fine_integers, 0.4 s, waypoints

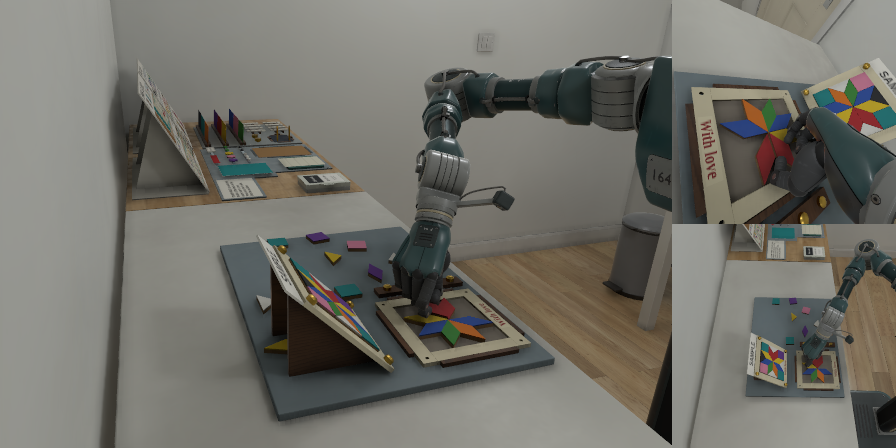R 422 -109 841, -4 4 -100, 70 72 0, 12, tips 18 28 107, 17 64 108, 7 44 64, -10 42 58, -22 41 52. Base. Camera 812 570 1287, -30 -88 -37, -95 31 2
42249,-10909,84085,-11614,-28672,-312,1167,1762,2778,10673,1749,6446,10799,669,4444,6435,-964,4153,5797,-2169,4121,5199,0,0,0

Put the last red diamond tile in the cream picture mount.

42322,-10920,84171,-11617,-28710,-303,972,1662,2878,10573,1751,6343,10799,671,4452,6437,-971,4166,5788,-2112,4040,5251,-20,71,-2
